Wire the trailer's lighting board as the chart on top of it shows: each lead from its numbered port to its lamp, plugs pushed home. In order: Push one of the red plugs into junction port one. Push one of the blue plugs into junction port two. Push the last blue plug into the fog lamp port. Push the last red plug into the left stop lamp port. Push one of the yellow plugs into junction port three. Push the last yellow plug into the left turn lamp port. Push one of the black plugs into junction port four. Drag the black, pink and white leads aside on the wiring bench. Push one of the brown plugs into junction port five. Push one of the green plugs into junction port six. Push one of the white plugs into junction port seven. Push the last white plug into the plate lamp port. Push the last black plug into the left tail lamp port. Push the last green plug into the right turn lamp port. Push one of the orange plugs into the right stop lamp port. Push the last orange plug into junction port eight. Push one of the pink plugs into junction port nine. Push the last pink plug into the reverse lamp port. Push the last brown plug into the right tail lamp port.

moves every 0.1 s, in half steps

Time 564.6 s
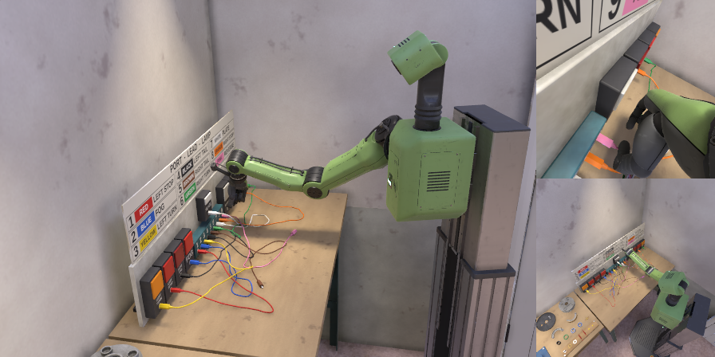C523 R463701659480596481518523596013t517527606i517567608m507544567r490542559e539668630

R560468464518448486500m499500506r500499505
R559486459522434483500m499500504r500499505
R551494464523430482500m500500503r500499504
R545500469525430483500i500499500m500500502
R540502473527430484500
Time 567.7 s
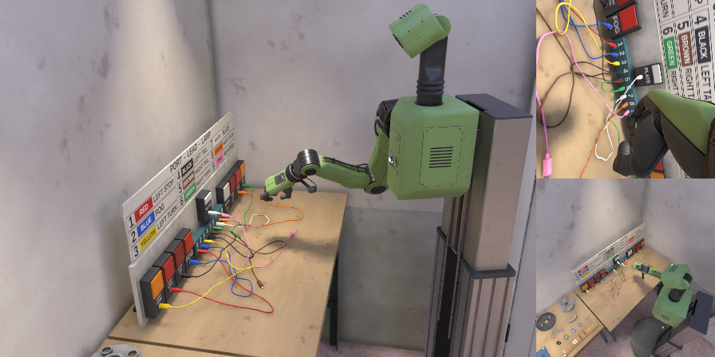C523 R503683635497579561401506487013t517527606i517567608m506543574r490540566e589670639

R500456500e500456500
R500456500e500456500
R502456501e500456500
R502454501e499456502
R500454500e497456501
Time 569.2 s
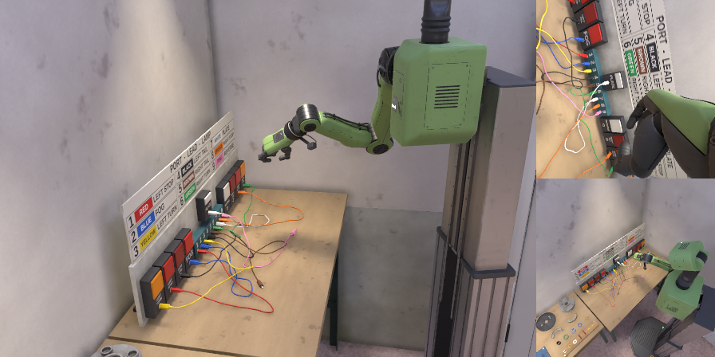C523 R503647635497580561401506487013t517527606i517567608m506543574r490540566e590633639

R500480500e504474498
Re500488500
hold
hold
hold
hold
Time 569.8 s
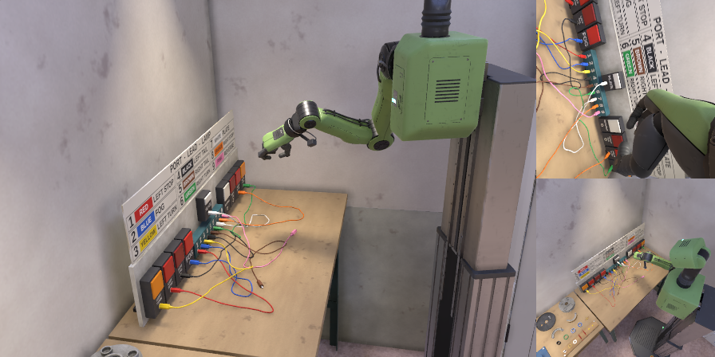C523 R503646635497580560401506486013t517527606i517567608m506543574r490540566e590630639

B502500499
B511500492
B526500482
B540499470
R488504500 B550498462
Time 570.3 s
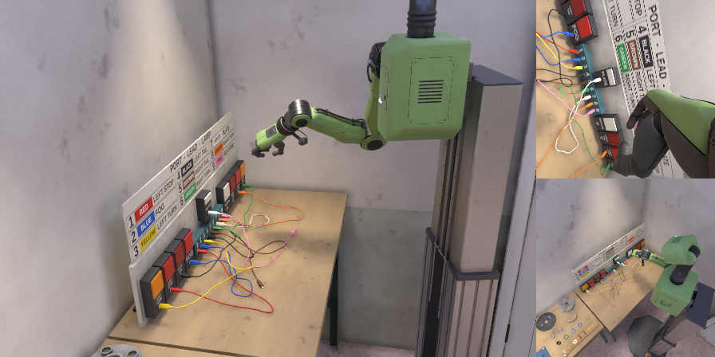C523 R496645640500580560400506492013t517527606i517567608m506543574r490540566e584629640

B554498461
B553498464
B545498468
B533499476
B518499488
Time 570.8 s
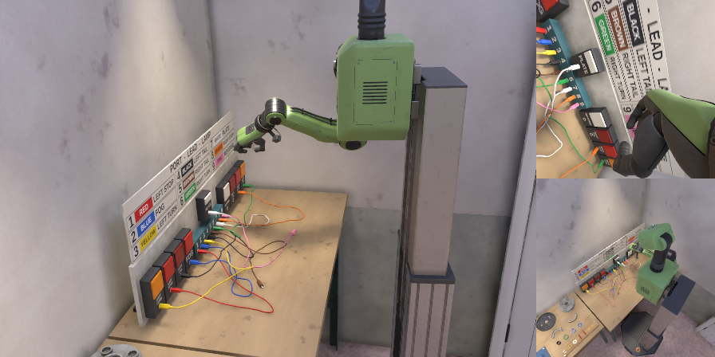C523 R482646653507580560400507503013t517527606i517567608m506543574r490540566e570629642

hold
R507496497
hold
hold
hold
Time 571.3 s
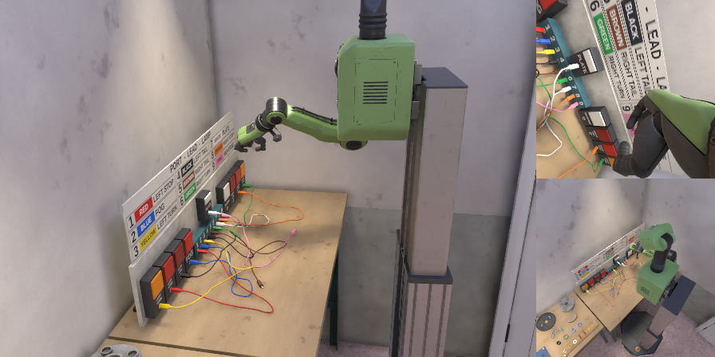C523 R483645653507580560400506504013t517527606i517567608m506543574r490540566e569630642

hold
hold
hold
R504516498506486490500 B500500500
R503538495515470476500
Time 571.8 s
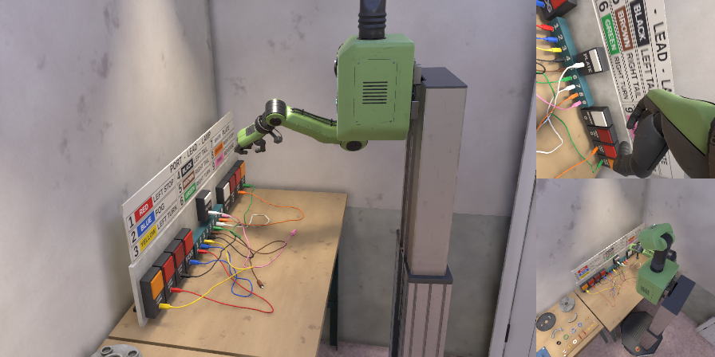C523 R483648653507577563401512497013t517527606i517567608m506543574r490540566e569630642

R507556493521458466500
R513568491524450461500
R515574491526444459500
R516574489525442457500
R518574490523444456500
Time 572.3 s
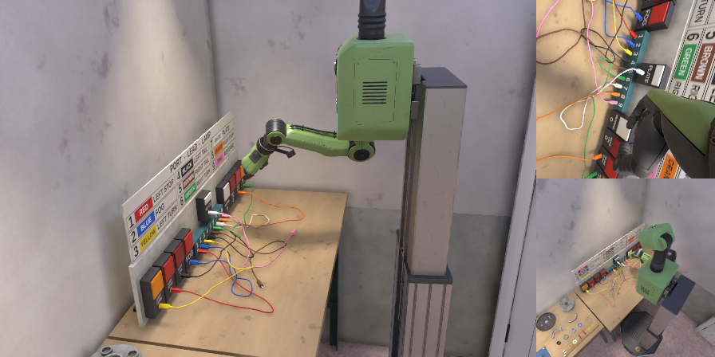C523 R486666652497559580425552459013t517527606i517567608m506543574r490540566e574636632

R518572490521444454500
R519572488520444453500
R522570488515446450500
R525566487511450445500
R525560487506452442500
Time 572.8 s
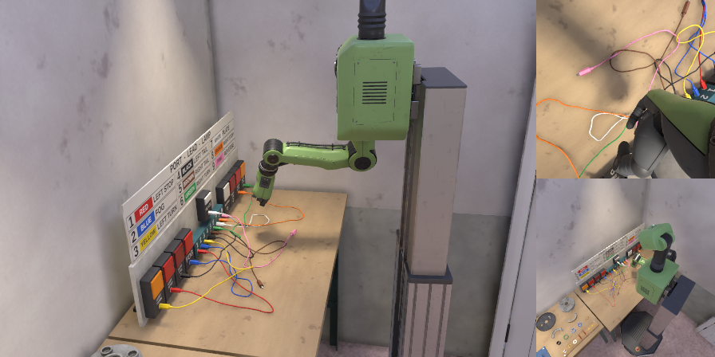C523 R492685649482553583484581444013t517527606i517567608m506543574r490540566e573640621

R526556485499456441500
R528554485494458437500
R529548483488462436500
R531544481483464437500
R533542481478466437500
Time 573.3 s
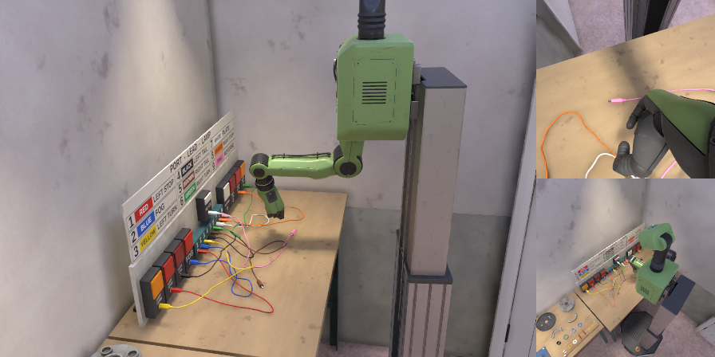C523 R500700644488571569552564443013t517527606i517567608m506543574r490540566e561643615

R534542479471468437500
R537544476467470439500
R538546474465474443500
R537540471465478450500
R533532474470484462500
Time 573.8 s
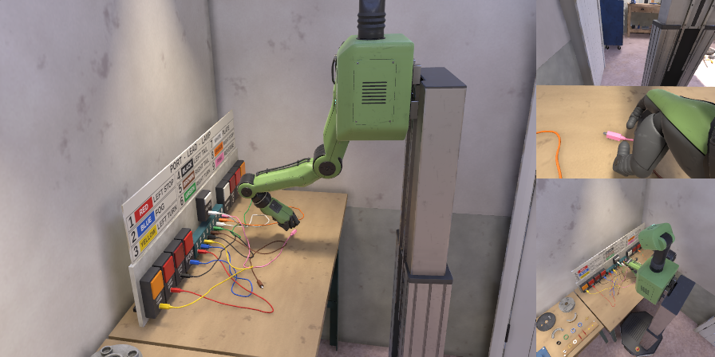C523 R512712637516588544586509450013t517527606i517567608m506543574r490541566e545641612

R522528483477490476500
R511522490487494487500
R503512495493496496500
hold
R500502500500500500500
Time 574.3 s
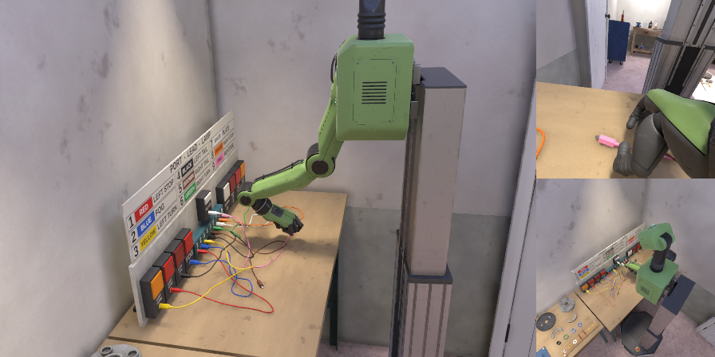C523 R514716635522590536589497454013t517527606i517567608m506543574r490540566e540640611

hold
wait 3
R500498500
hold
hold
hold
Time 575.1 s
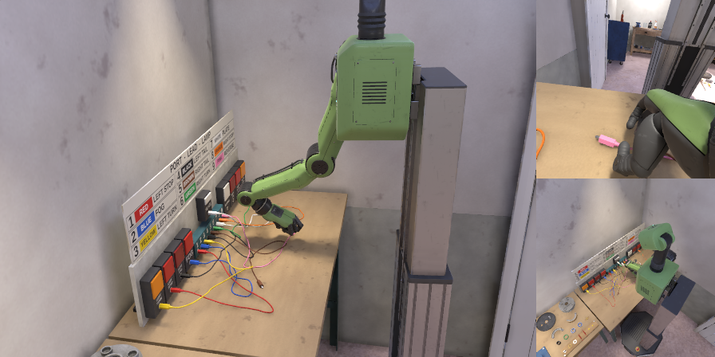C523 R514716635523590537588497454013t517527606i517567608m506543574r490541566e539640611

R504504509
R507508519
R510510522501500498500
R511512524
R511516521
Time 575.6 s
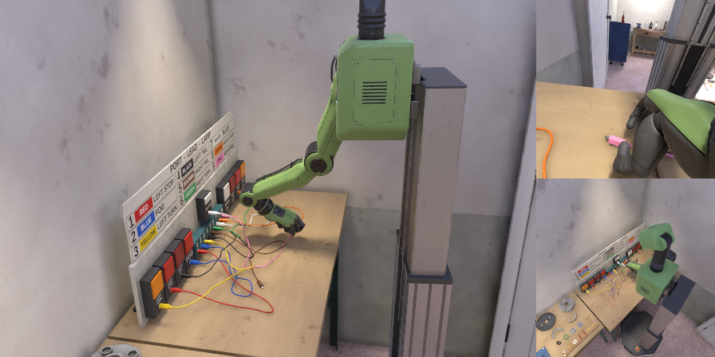C523 R517718639524590537589496454013t517527606i517567608m506543574r490541566e539639613

R508520514
R503522507
R498522499
R498518496499500502500
R499512497
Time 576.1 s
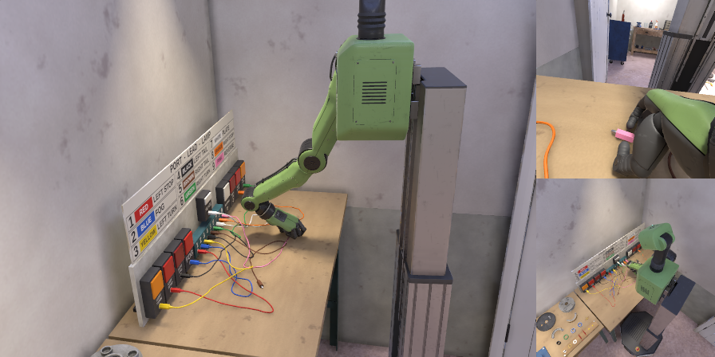C523 R517723641523590537588496453013t517527606i517567608m506543574r490541566e534637614

R500506500
R500504500500500500500t500500501
hold
Rt499500502
Rt499503501i500496500
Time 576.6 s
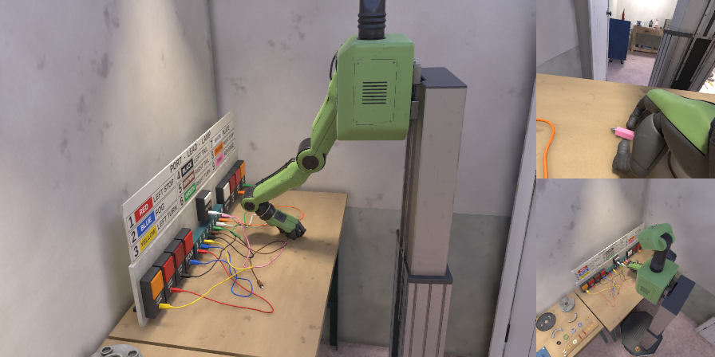C523 R517724641523590537588497453011t518528606i517566608m506543574r490541566e533637614

R503504499t499504501i500495500
R503506499i501495500
Ri501495500
Rt499502501i501495500
Rt498502501i500495500
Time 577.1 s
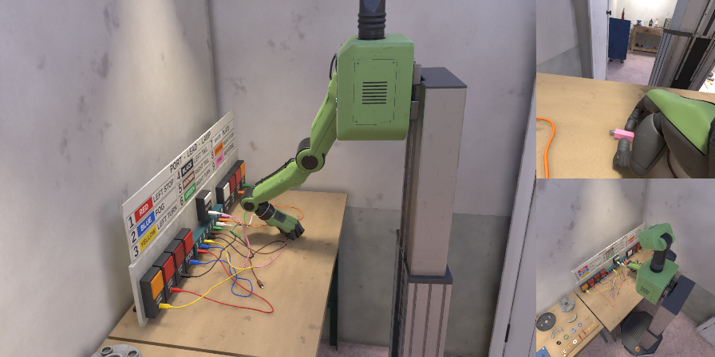C523 R516724641522590537588497453005t519531606i519559608m506543574r490540566e532636614

Rt498503501i500495500
Rt499500500i500499499
Rt499504499i501496498m500500498r500500499
R507500500t499507497i501493496m500500497r500500497
R507492500t499508497m500500497
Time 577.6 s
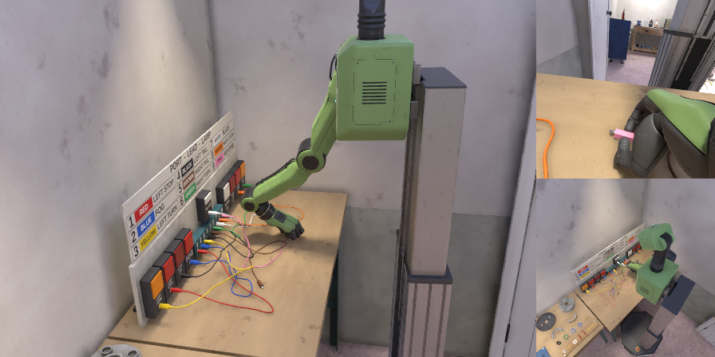C523 R517724641523590537588497453002t519533606i519557607m506543572r490541564e533637614

R504480500501500498500i501493497m500500497r500500497
R502470501503500499500t500505498i501495499m500500497r500500497
R502466501504502498500t500503499i501497500m500500497
R502466501505502496500m500500497r500500497
R500472500504504498500i500497498m500500497
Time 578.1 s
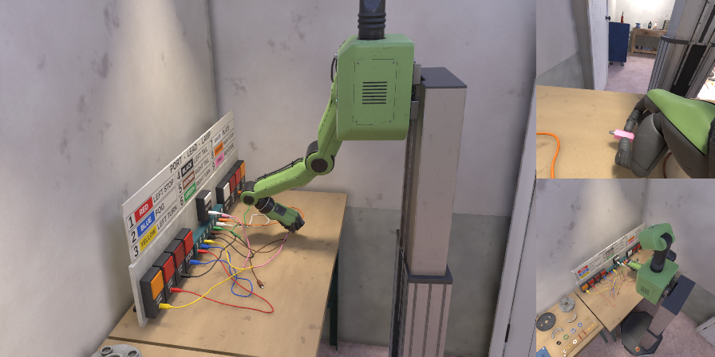C523 R517716641525589539588497453002t518533607i519557608m506544568r490541560e539639614

R500478500506504499500r500501498
R503486499
hold
hold
hold
hold
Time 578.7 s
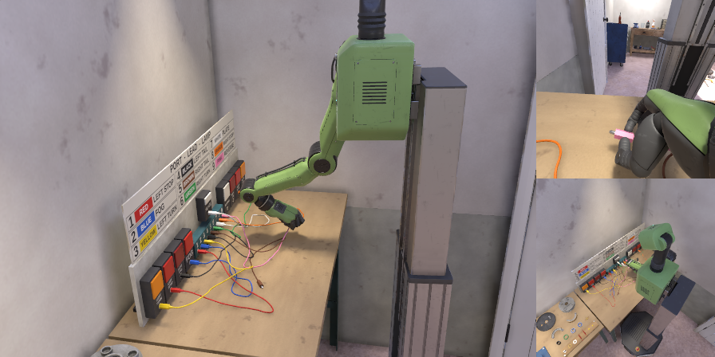C523 R518713641525588541587497451002t518533607i518557607m506543566r490542558e541640614

R497504501504498512500t500504497i501495498m500501500
R493506500510496525500t500507496i501492496m500501499
R495500497515496540500t501510495i502490495r500501499
R495492492518496551500m500501498r500501498
R497476482518498558500t501512494i502489495
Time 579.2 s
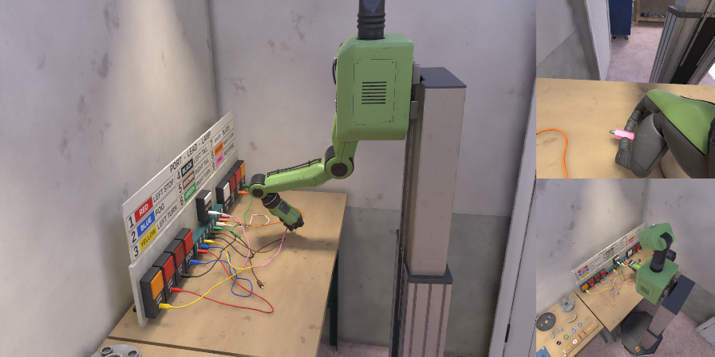C523 R515713641499586550585527455002t518533607i519556607m506545565r490542557e558643613

R500462474516502562500t501515492i502487493
R505452463510510563500t502517490i503485491m500500499
R508444453506520563500t502519488i503483488r500501499
R510442450501534559500t503521487i503482487
R510448454495544553500t503522486i503481486
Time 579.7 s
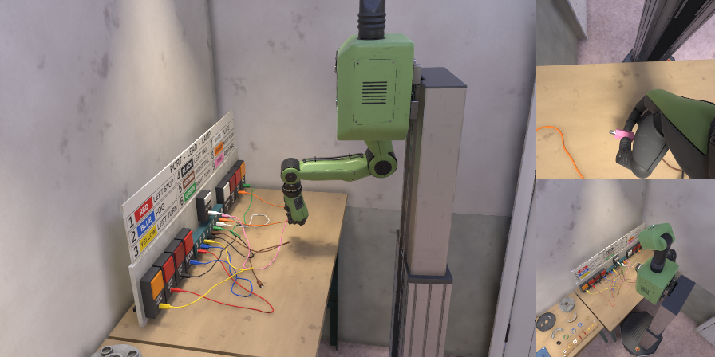C523 R515700631463569562548571449001t517534606i519555607m506545563r490543556e589640608

R506456461489550547500
R504464467486554541500i504481487
R500470474484558537500
R494474480482558533500t503519489i503482488
R489478484479560529500t504521487i504481486
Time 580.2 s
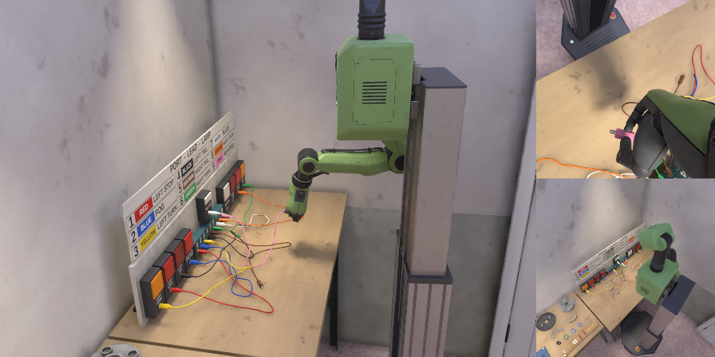C523 R516689623473565571486571430000t517535606i519556607m506545563r490543556e601636604

R486482489477560528500
R482488496477560526500
R476490501475562525500t504519489i504482488
R469490511476562523500m500500499
R466492521477562521500t503515492i503486491
